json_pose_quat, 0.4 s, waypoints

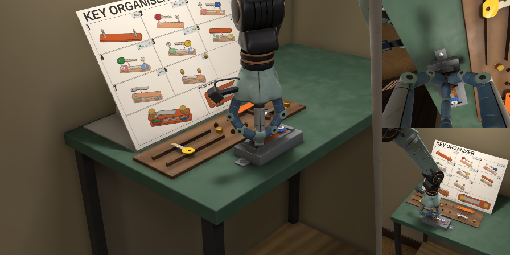R 412 -221 33, 1 0 -100, 70 -72 1, 8, tips 0 -12 132, 10 6 133, -10 6 132. Base. Camera -171 484 495, 67 -61 -43, -70 -71 -6
{"arm": {"position": [0.412, -0.221, 0.033], "rotation": [0.004, 0.926, 0.377, 0.004], "gripper": 0.008, "thumb": [0.000, -0.012, 0.132], "index": [0.010, 0.006, 0.133], "middle": [-0.010, 0.006, 0.132]}, "base": [0.000, 0.000, 0.000]}

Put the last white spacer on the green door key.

{"arm": {"position": [0.412, -0.221, 0.034], "gripper": 0.006, "thumb": [0.000, -0.012, 0.133], "index": [0.009, 0.006, 0.133], "middle": [-0.009, 0.006, 0.132]}}
